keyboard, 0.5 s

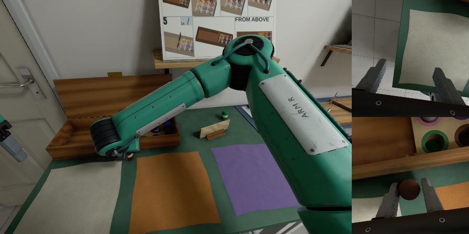R -180 422 356, -8 86 50, 99 0 16, 36. L -424 283 218, 1 100 0, 99 -1 15, 76. Base. Head -12 36. Camera 462, 0 59 81, 100 0 0

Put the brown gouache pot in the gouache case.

R> r13 x36
